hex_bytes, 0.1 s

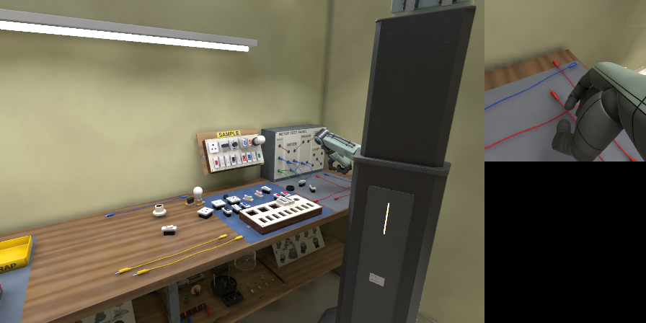R 545 452 1436, 2 90 44, 95 12 -30, 9, tips 22 36 129, 23 76 131, 8 52 89, -13 48 80. Base. Camera 551, 0 26 96, 100 0 0

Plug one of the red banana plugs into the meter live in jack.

80F91689E71A7FA894ECF800800800800800800800800800800800800800800800
